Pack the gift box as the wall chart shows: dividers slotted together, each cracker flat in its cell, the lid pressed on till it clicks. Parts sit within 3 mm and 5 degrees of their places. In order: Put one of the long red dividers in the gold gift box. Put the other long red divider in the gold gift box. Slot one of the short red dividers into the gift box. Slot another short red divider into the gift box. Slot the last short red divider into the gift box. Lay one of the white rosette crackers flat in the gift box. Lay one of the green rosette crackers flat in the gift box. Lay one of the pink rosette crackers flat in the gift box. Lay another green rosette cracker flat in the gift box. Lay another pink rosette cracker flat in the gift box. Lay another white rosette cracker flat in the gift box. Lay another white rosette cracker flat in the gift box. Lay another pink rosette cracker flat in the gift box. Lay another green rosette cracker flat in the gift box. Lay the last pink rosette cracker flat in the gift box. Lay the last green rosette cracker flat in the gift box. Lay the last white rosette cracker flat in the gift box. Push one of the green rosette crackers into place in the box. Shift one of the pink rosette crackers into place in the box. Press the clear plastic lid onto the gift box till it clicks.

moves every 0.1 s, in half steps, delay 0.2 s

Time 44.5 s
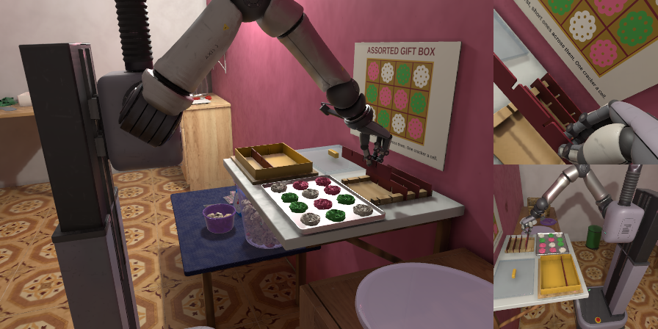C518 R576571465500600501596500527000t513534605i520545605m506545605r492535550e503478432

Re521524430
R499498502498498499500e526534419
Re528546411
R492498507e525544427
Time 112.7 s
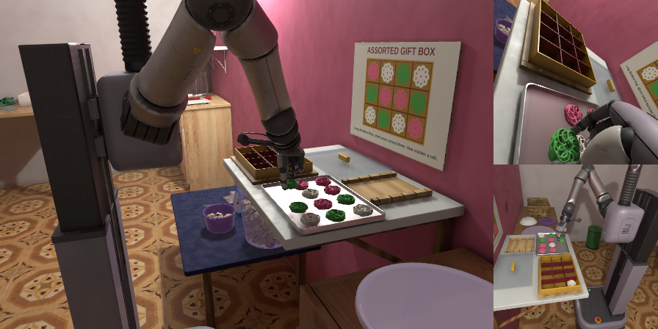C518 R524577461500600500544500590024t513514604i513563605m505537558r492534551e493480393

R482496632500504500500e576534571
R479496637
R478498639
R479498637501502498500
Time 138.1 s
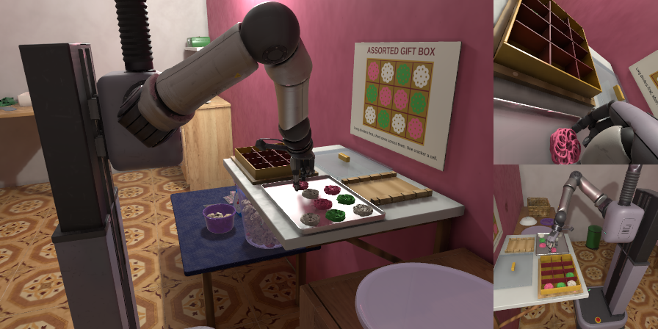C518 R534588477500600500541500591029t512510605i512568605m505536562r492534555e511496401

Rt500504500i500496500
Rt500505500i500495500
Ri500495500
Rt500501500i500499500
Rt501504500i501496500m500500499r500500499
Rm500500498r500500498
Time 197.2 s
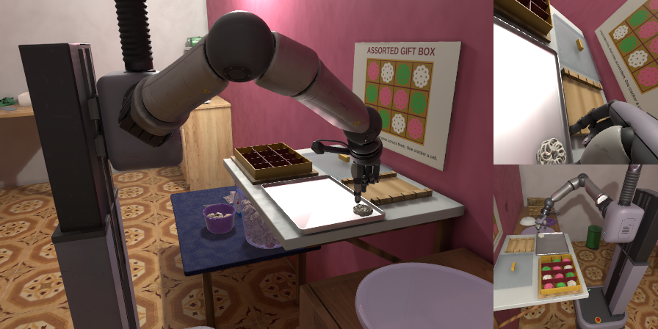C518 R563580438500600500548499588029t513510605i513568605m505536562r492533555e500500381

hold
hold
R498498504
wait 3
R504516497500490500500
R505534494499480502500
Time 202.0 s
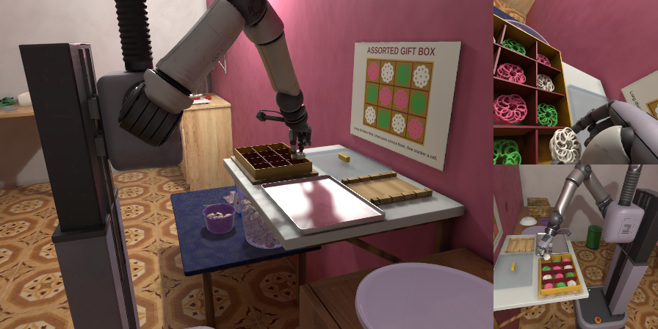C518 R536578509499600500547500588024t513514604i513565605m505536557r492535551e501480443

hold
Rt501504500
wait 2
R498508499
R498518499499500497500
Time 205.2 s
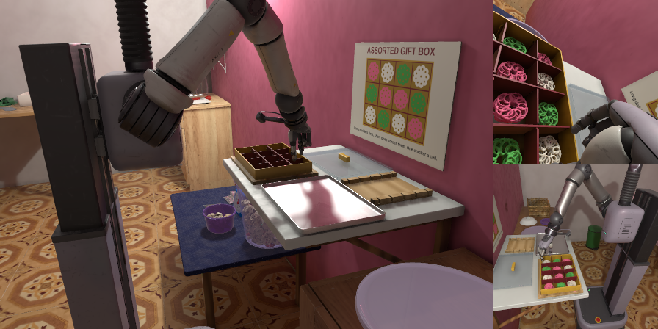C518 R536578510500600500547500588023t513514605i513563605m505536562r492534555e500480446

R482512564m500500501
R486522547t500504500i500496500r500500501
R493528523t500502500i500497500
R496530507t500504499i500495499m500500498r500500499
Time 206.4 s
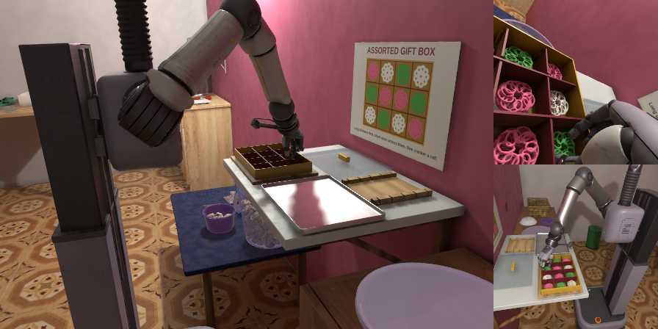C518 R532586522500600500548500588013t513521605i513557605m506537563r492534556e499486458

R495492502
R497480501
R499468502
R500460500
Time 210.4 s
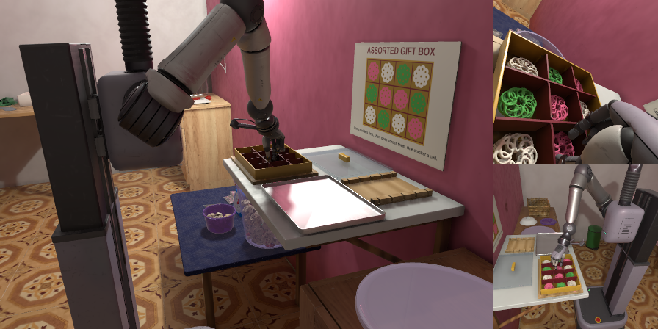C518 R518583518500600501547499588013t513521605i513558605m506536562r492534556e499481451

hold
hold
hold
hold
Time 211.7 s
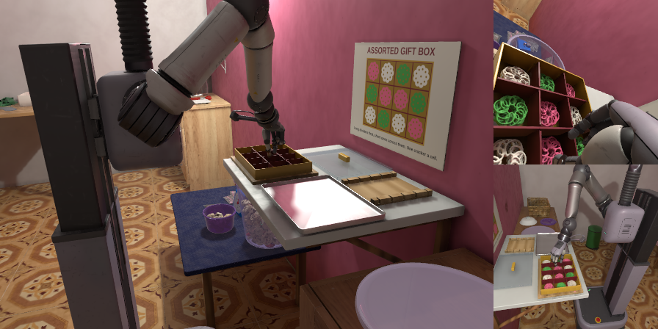C518 R518579518500600501547499588013t513521605i513557605m506536562r492534556e505484443

Re568586440
Re563594444
R497498510e545582471
R491496527e523550503
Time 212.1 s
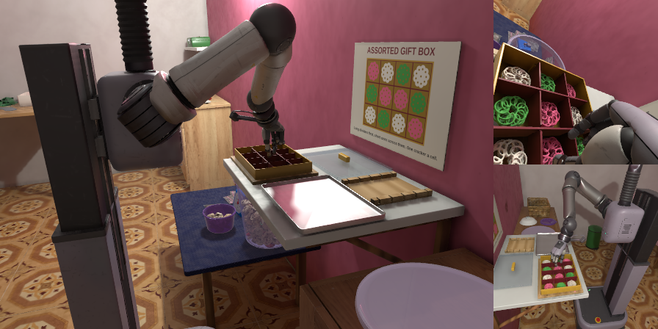C518 R518579518500600500547500588013t513521605i513557605m506536562r492534556e514493435

R483496552e505524540
R477498573
R473500587
R470500597
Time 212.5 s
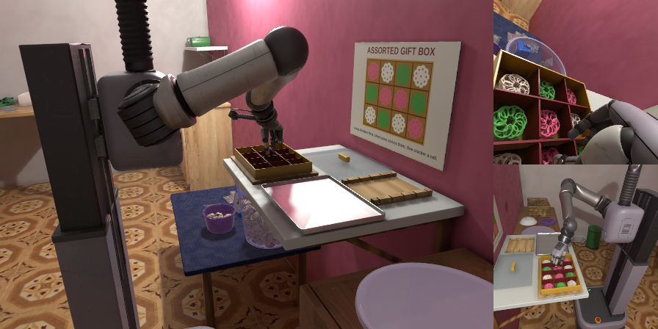C518 R516578525500600500547500588013t513521605i513557605m506536562r492534556e519504437

R470502592498500499500
R473506582
R481512562
R489522537
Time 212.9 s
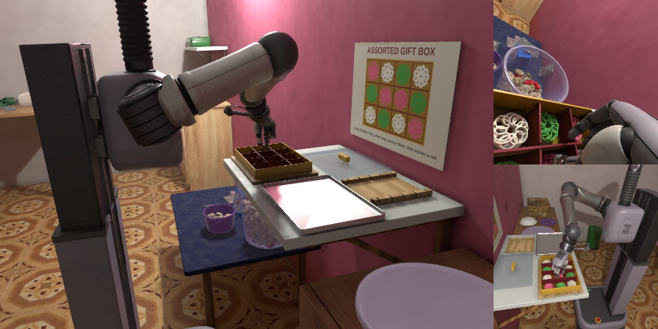C518 R512579539500600499547501588013t513521605i513557605m506536562r492534556e517505448

R494528517
R497530505
R499524502
R498520499
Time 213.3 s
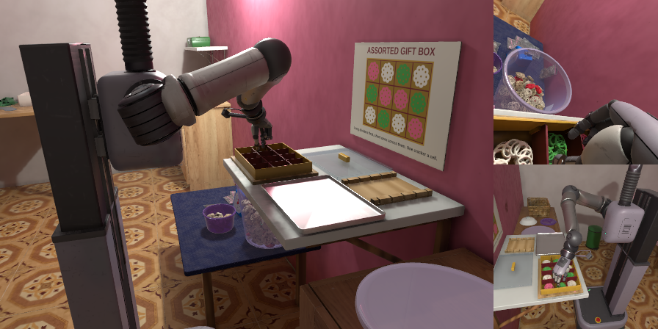C518 R510583545500600499547501588013t513521605i513557605m506536562r492534556e514509457

R501514498
R501508498
R504504500
R505504498i500501500
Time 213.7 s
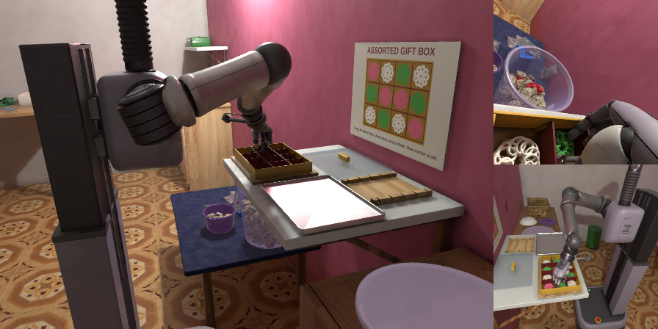C518 R510586545500600500547500588013t513521605i513557605m506536562r492534556e515510457

R505502498
R504500497
R503492499
R500480500i499501500
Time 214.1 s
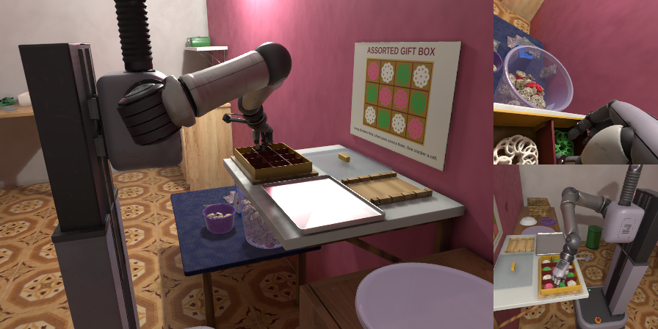C518 R511586545500600500547500588013t513521605i513557605m506536562r492534556e515510457

R499466502
R497460501e501486489
R498466499
hold
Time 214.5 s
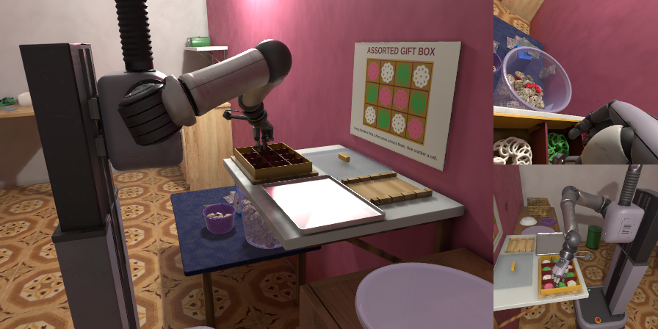C518 R511582545500600500547500588014t513521605i512558605m506536562r492534556e515509457

hold
hold
R504498502
R520496505
R539494511
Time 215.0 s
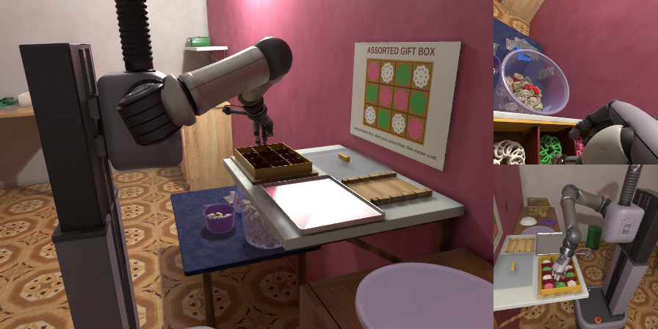C518 R511579545500600499547500588014t513521605i512558605m506536562r492534556e515508455

R558496518
R566504519502500501500
R555516516
R535526511
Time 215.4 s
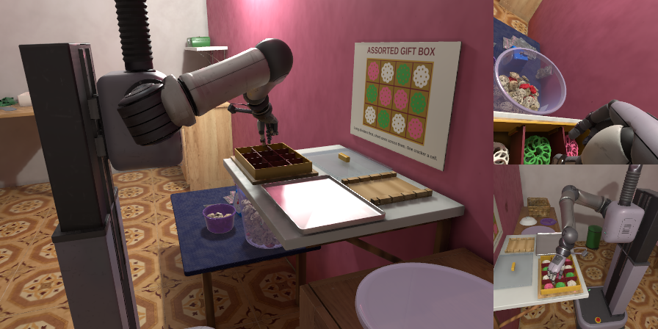C518 R518579547500600499547501588014t513521605i512558605m506536562r492534556e515510456

R513530504
R504528502
R500524500
R500520500
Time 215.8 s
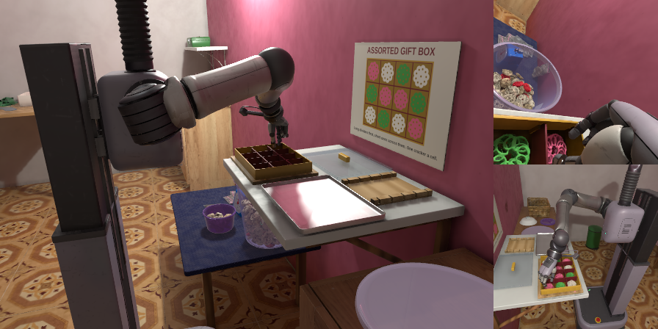C518 R524582549500600500547500588014t513521605i512558605m506536562r492534556e516513457

R500512500
R502506501
R502502501
hold
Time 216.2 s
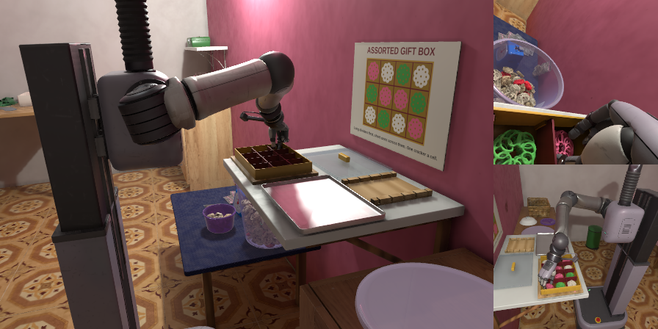C518 R524586549500600500547500588014t513521605i512558605m506536562r492534556e516515457

R502500501i501500500
R500496500
R500486500
R500474500
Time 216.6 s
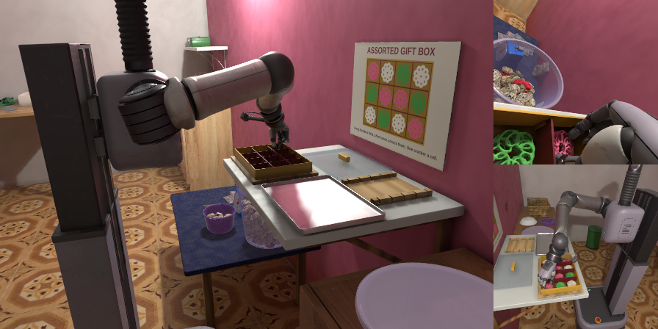C518 R524586549500600500547500588014t513521605i513558605m506536562r492534556e516515457

R499462502
R498460499
R498470499
R498484499
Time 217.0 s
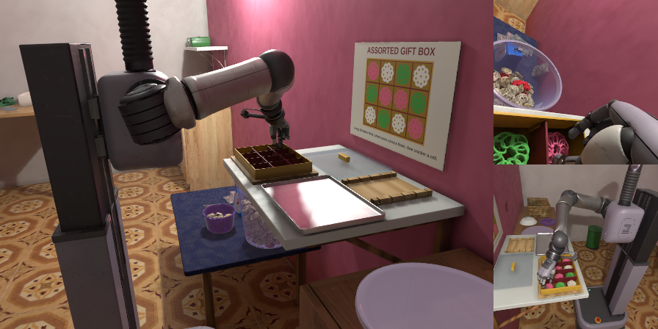C518 R525583549500600500547500588014t513521605i513558605m506536562r492534556e516514457

hold
hold
hold
R482498496
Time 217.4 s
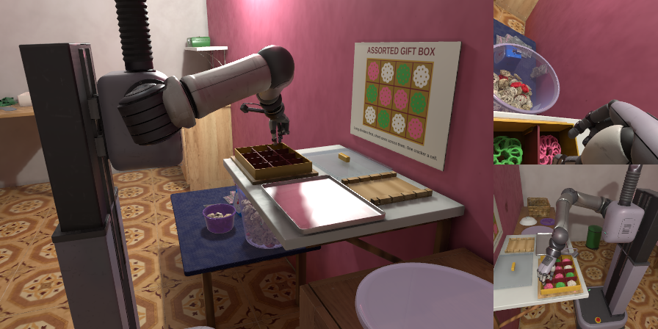C518 R525579549500600500547500588014t513521605i513558605m506536562r492534556e516512456

R461496488
R436496480
R421496474
R407498472500502500500
R401500469
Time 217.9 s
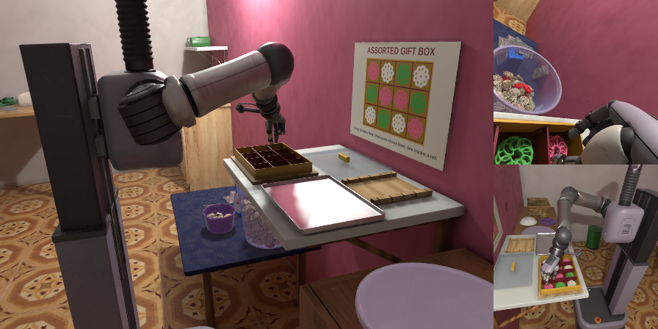C518 R520579547500600500547500588014t513521605i513558605m506536562r492534556e515510455

R407504472
R423508475e493492505
R448518483
R471526490
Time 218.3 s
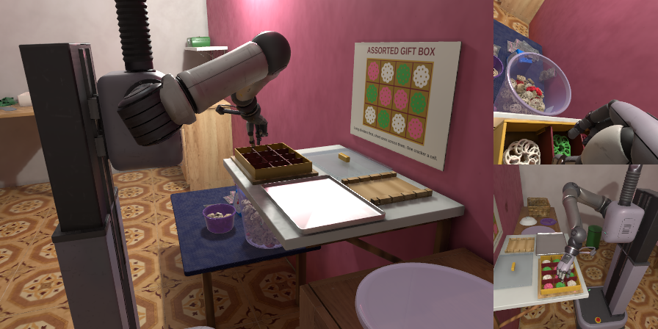C518 R502579542500600500548500588014t513521605i513558605m506536562r492534556e513504455

R487530496
R494530499
R497524501
R499518502
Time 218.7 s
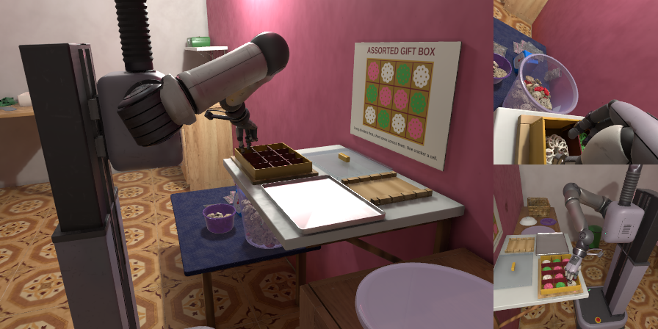C518 R497582540500600500548500588014t513521605i513558605m506536562r492534556e513506456

R498512504
R496506504
R493504505
R492502507i499500501
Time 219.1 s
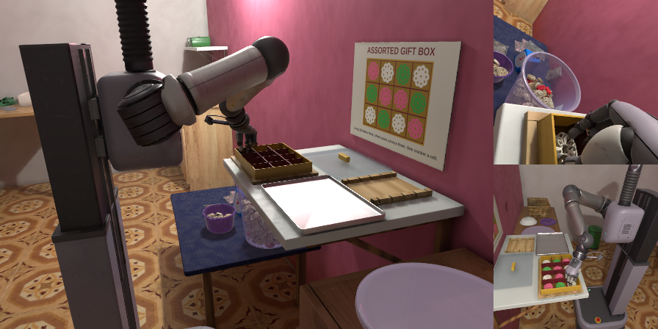C518 R497586541500600501548500588013t513521605i513557605m506536562r492534556e513507458

hold
R494496504
R495486502
R495474502t502500500
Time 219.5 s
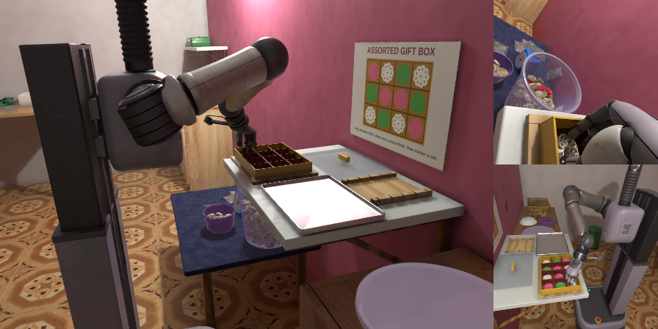C518 R497586541500600500548500588013t511521605i512558606m506536562r492534556e513508459

R497462501i500500499
R500460500
R500470500
hold
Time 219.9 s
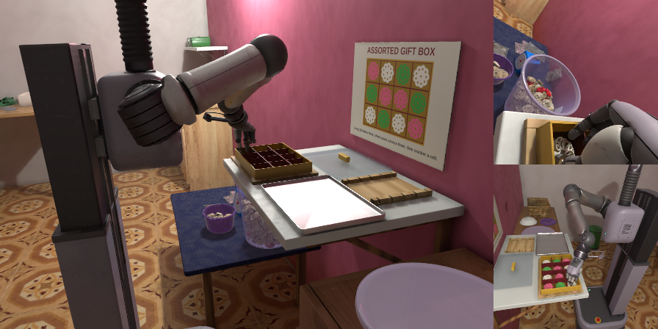C518 R496583542500600500548500588013t513521605i512557606m506536562r492534556e512506458

hold
hold
hold
R504506497
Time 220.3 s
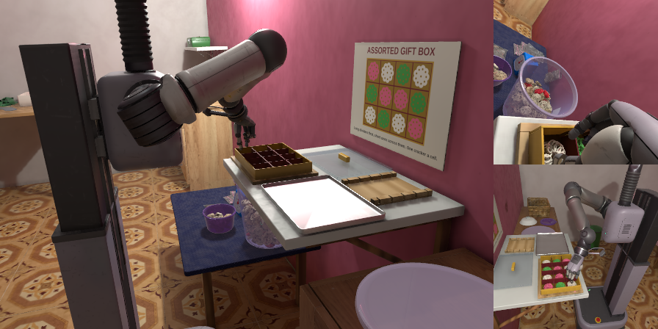C518 R496579542500600500548500588013t513521605i512557605m506536562r492534556e512504457

R506514496498498499500
R510520494
R509520495
R506520496
R501522498
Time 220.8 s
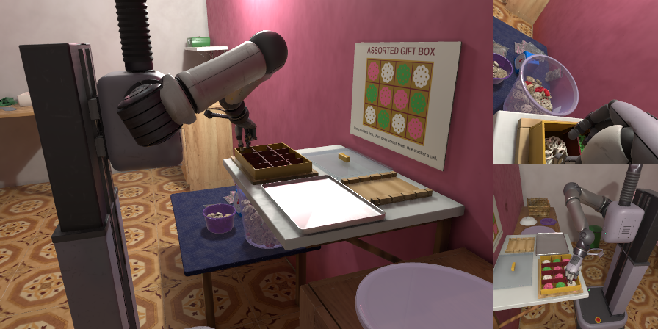C518 R497581541500600499548500588013t513521605i512557605m506536562r492534556e512504457

R498522499
R497520501
hold
hold
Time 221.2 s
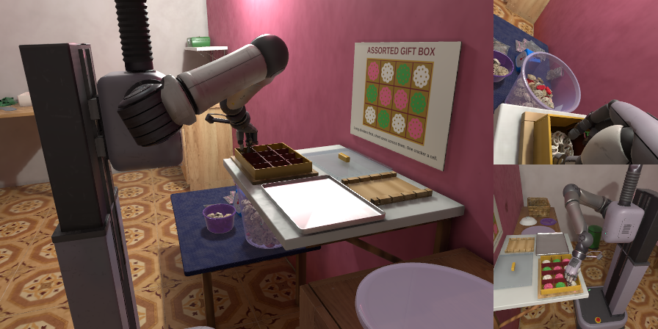C518 R498585541500600499547500588013t513521605i512557605m506536562r492534556e513506457

R497504501i500501501
R495504502
R495502502
R496498503
R497488501i501500500
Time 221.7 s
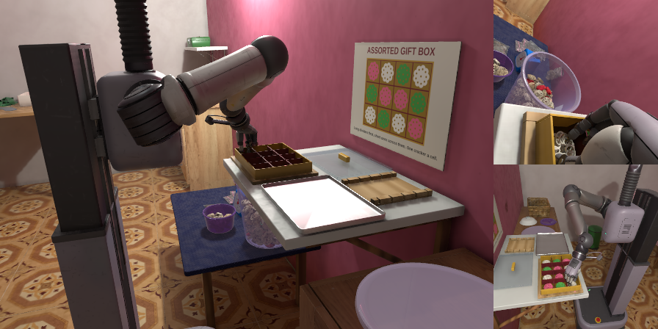C518 R497586541500600500547500588013t513521605i512558605m506536562r492534556e513507458

R499474502
R500462500
R498460499e502486487
R498470499e503492490
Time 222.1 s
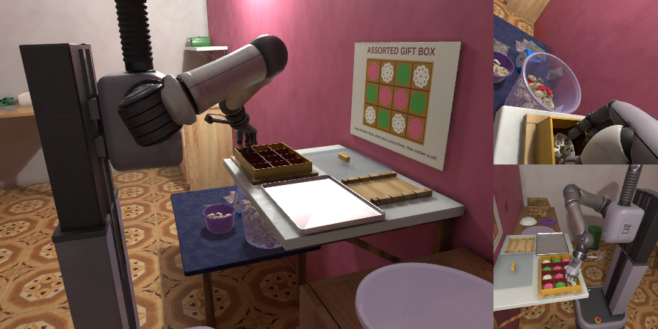C518 R497584541500600500547500588013t513521605i513558606m506536562r492534556e513506458

Re504498493
hold
hold
hold
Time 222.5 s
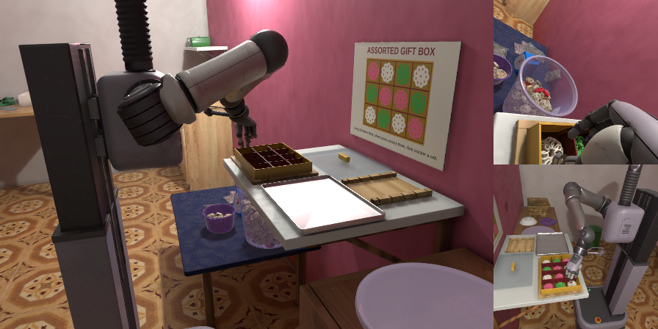C518 R497579541500600500547500588013t513521605i513558606m506536562r492534556e513504456

R513488487500514500500
R529476472500528500500
R543466459500540500500
R547462454501544498500i499500500
R548462452501546498500
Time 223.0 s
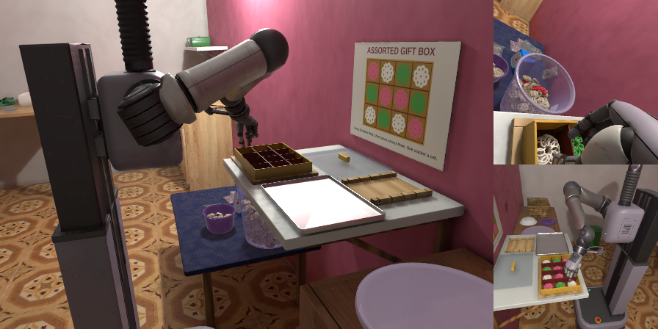C518 R500577538500600500555500583013t513521605i513558606m506536562r492534556e513502453

R549464455500546500500
R550468453500546500500
R553472452500546500500
R552478450500546500500
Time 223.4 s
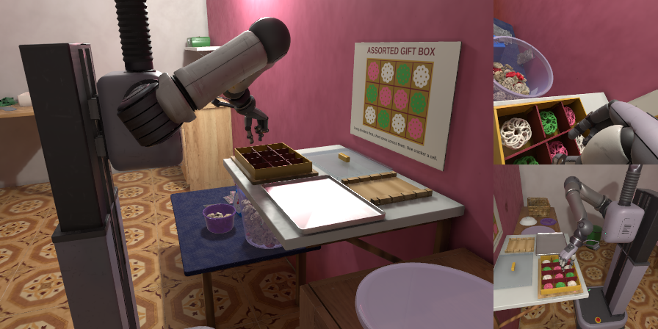C518 R507571531500600500573500568013t513521605i512558606m506536562r492534556e513498449

R552484448500546500500
R552492450500546500500
R550500453500542500500
R534504468500530500500
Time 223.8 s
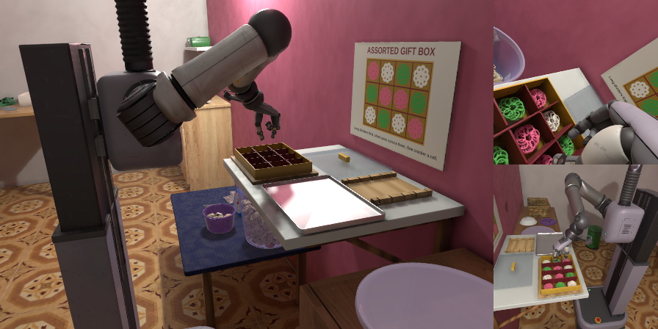C518 R516567523500600501589500546013t513521605i512558606m506536562r492534556e513495444

hold
hold
hold
hold
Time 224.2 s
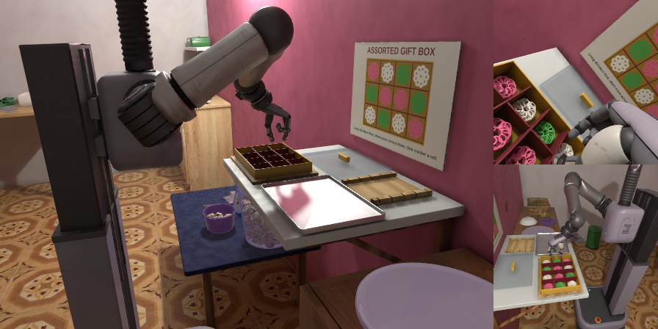C518 R523568517500600501596500528013t513521605i512558606m506536562r492534556e514494441

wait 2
Rt499496501i501504501m499500503
Rt499487502i501512502m499502517
Rt500480501i504522501m498519535
Rt500474498i504521499m498547538
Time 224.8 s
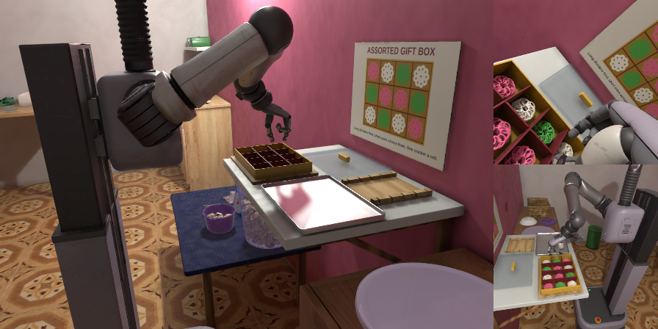C518 R523568517500600501596500528019t512517606i513563607m505536567r492534556e513494441

Rt501480497i505516497m501545525
Ri504509497
R500498500t500494499m502513500
Ri502507498m501509500
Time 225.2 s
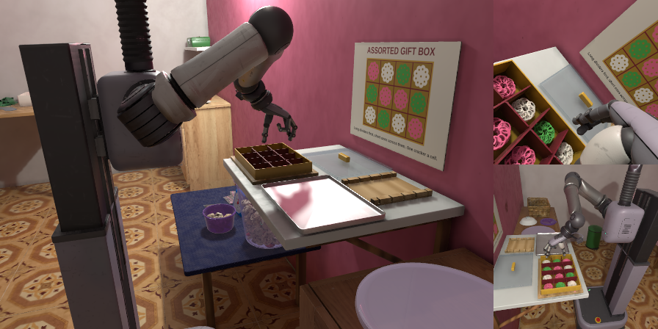C518 R523568517500600501596500528074t513493604i517581607m504578606r492534556e513494441

hold
R502500501t500504501i501499500m500495500
R518504504t500512501i500488500m500489499
R537508507t500516501m500489499
